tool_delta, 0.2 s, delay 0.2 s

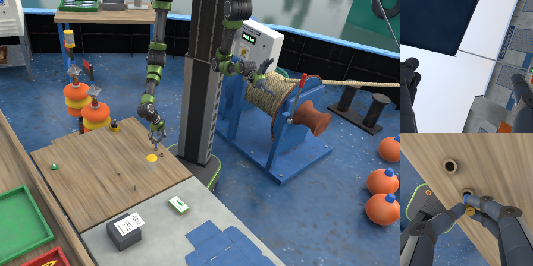R -121 1310 1522, -3 100 -1, -96 -3 -26, 2, tips 0 -9 145, 12 9 147, -12 10 147. L 396 747 1369, 25 -58 -77, 18 81 -56, 126, tips 0 75 145, 12 -74 147, -12 -74 147. Base. Camera 2178, 6 63 78, 100 -10 0

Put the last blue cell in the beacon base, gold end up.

R496510491500502436498t500509496i500493497m500492497 L500500500500500500500 B500500500
